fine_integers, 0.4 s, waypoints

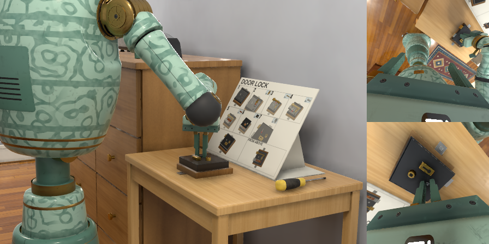R 332 -310 852, 0 0 -100, -32 95 0, 12. L 331 -19 1143, -12 -16 -98, -16 -97 18, 110. Base. Camera -1076 -1072 1237, 85 50 -18, 51 -86 1
33203,-31021,85191,5014,-30982,-5,1197,33058,-1867,114282,29550,-2550,-1574,11000,0,0,0

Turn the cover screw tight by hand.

33191,-31013,85274,15202,-27467,38,0,33012,-1859,114378,29553,-2548,-1573,11000,-1,-1,-1
